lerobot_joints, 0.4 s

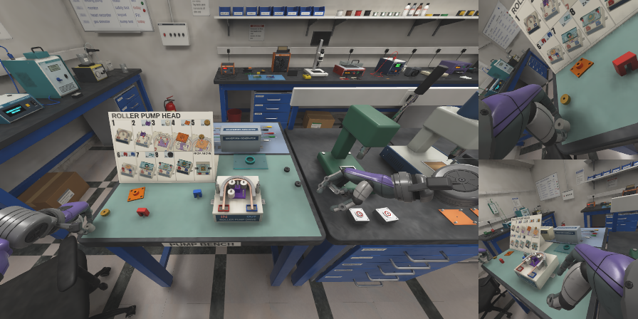R joints 3 81 0 115 122 -40 1, 387 -237 185, -19 68 -71, 96 27 0, 26, tips 15 18 124, 15 75 125, 6 44 74, -10 40 66. L joints -6 61 11 103 34 -53 29, 389 509 24, -4 17 -99, -96 -27 -1, 10, tips 14 -28 124, 15 -61 125, 6 -44 72, -10 -40 63. Torso joints 494. Base. Head 0 41. Camera 135 0 545, 75 0 -66, 0 -100 0
{"right_j1.pos": 3.3, "right_j2.pos": 81.0, "right_j3.pos": 0.5, "right_j4.pos": 114.9, "right_j5.pos": 121.6, "right_j6.pos": -40.4, "right_j7.pos": 0.5, "right_grip.pos": 27, "right_thumb_x.pos": 15.2, "right_thumb_y.pos": 18.3, "right_thumb_z.pos": 124.3, "right_index_x.pos": 14.7, "right_index_y.pos": 74.8, "right_index_z.pos": 124.9, "right_middle_x.pos": 6.1, "right_middle_y.pos": 43.6, "right_middle_z.pos": 73.6, "right_ring_x.pos": -9.7, "right_ring_y.pos": 40.1, "right_ring_z.pos": 65.9, "left_j1.pos": -6.0, "left_j2.pos": 60.9, "left_j3.pos": 11.1, "left_j4.pos": 103.0, "left_j5.pos": 34.2, "left_j6.pos": -52.6, "left_j7.pos": 29.1, "left_grip.pos": 10, "left_thumb_x.pos": 14.5, "left_thumb_y.pos": -28.1, "left_thumb_z.pos": 124.2, "left_index_x.pos": 15.4, "left_index_y.pos": -61.5, "left_index_z.pos": 125.0, "left_middle_x.pos": 6.2, "left_middle_y.pos": -44.2, "left_middle_z.pos": 71.6, "left_ring_x.pos": -10.0, "left_ring_y.pos": -40.2, "left_ring_z.pos": 62.8, "t1.pos": 494.1, "forward.pos": 0.0, "left.pos": 0.0, "turn_left.pos": 0.0, "pan.pos": 0.1, "tilt.pos": 41.4}

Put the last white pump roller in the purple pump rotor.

{"right_j1.pos": 3.5, "right_j2.pos": 80.9, "right_j3.pos": 0.3, "right_j4.pos": 114.8, "right_j5.pos": 121.6, "right_j6.pos": -40.4, "right_j7.pos": 0.5, "right_grip.pos": 27, "right_thumb_x.pos": 15.1, "right_thumb_y.pos": 18.2, "right_thumb_z.pos": 124.3, "right_index_x.pos": 14.6, "right_index_y.pos": 74.5, "right_index_z.pos": 124.9, "right_middle_x.pos": 5.9, "right_middle_y.pos": 43.8, "right_middle_z.pos": 73.7, "right_ring_x.pos": -9.7, "right_ring_y.pos": 40.1, "right_ring_z.pos": 65.5, "left_j1.pos": -5.8, "left_j2.pos": 63.2, "left_j3.pos": 11.3, "left_j4.pos": 112.4, "left_j5.pos": 35.4, "left_j6.pos": -58.0, "left_j7.pos": 30.0, "left_grip.pos": 0, "left_thumb_x.pos": 15.9, "left_thumb_y.pos": -40.5, "left_thumb_z.pos": 121.5, "left_index_x.pos": 17.4, "left_index_y.pos": -50.5, "left_index_z.pos": 122.0, "left_middle_x.pos": 6.3, "left_middle_y.pos": -44.3, "left_middle_z.pos": 67.5, "left_ring_x.pos": -10.0, "left_ring_y.pos": -40.3, "left_ring_z.pos": 58.8, "t1.pos": 494.1, "forward.pos": 0.2, "left.pos": -0.1, "turn_left.pos": 0.0, "pan.pos": 0.0, "tilt.pos": 41.3}
